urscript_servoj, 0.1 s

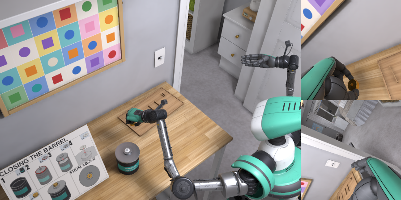R joints 50 51 32 129 -98 92 -63, 449 -291 315, 50 86 -1, 79 -47 -39, 96, tips 15 -12 123, 21 106 124, 4 106 125, -13 107 122, -28 104 102. L joints 96 55 -49 89 50 -82 36, 675 355 159, 26 6 -96, -94 -23 -27, 13, tips 15 -27 124, 15 -64 125, 7 -45 62, -10 -42 56, -22 -42 51. Torso joints 145. Base. Camera -101 1040 1394, 48 -50 -72, -71 -70 1
servoj([0.8765, 0.8925, 0.5546, 2.2451, -1.7106, 1.6001, -1.1001]) # right
rq_move(0) # right
set_thumb([0.015, -0.012, 0.123]) # right
set_index([0.021, 0.106, 0.124]) # right
set_middle([0.004, 0.106, 0.125]) # right
set_ring([-0.013, 0.107, 0.122]) # right
set_little([-0.028, 0.104, 0.102]) # right
servoj([1.6783, 0.9580, -0.8544, 1.5530, 0.8680, -1.4288, 0.6260]) # left
rq_move(221) # left
set_thumb([0.015, -0.027, 0.124]) # left
set_index([0.015, -0.064, 0.125]) # left
set_middle([0.007, -0.045, 0.062]) # left
set_ring([-0.010, -0.042, 0.056]) # left
set_little([-0.022, -0.042, 0.051]) # left
set_torso([0.145])
set_base([0.000, 0.000, 0.0000])

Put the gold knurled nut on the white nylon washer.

servoj([1.6985, 0.9939, -0.8152, 1.4842, 1.0134, -1.4240, 0.3895]) # left
rq_move(255) # left
set_thumb([0.016, -0.036, 0.121]) # left
set_index([0.017, -0.055, 0.122]) # left
set_ring([-0.011, -0.043, 0.056]) # left
set_little([-0.021, -0.041, 0.051]) # left
